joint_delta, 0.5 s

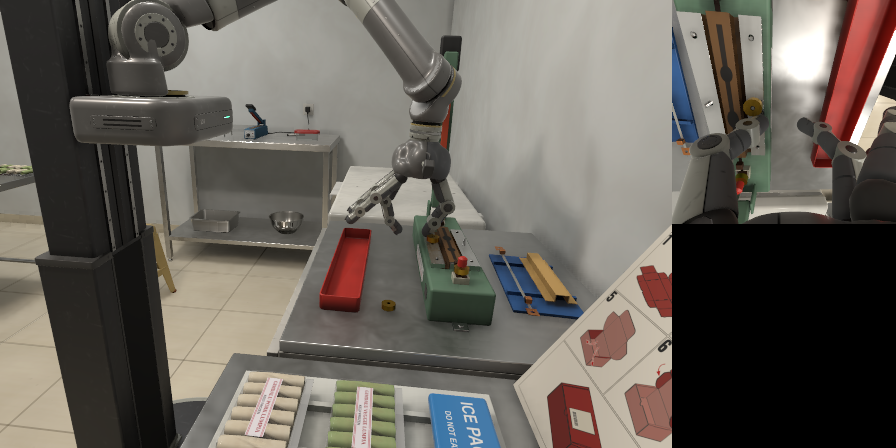R joints -41 58 -50 106 44 58 124, 573 27 99, -5 0 -100, -100 0 5, 38, tips 0 -33 176, 30 125 157, 0 28 178, -30 125 157. Torso joints 945. Base. Camera 498 -795 366, -9 94 -32, 99 11 3

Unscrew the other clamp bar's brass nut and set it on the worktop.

R544515497460477523487498t500501500i500500500m500499500r500500500 B500500499
